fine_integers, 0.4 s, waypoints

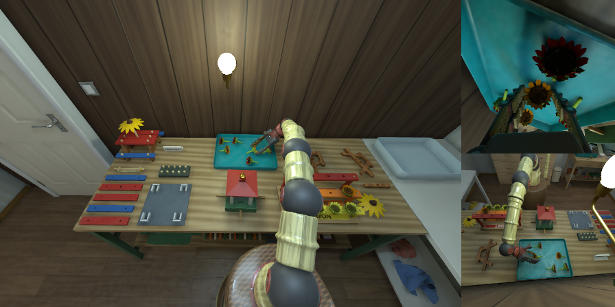R 774 -304 39, 25 55 -80, -96 5 -26, 57. Base. Camera 55 158 927, 62 -24 -75, -35 -94 0
77375,-30376,3883,-18088,17554,2887,5710,0,0,0

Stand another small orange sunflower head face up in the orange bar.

74691,-32999,8483,-18301,17885,2564,5226,-2,-18,0
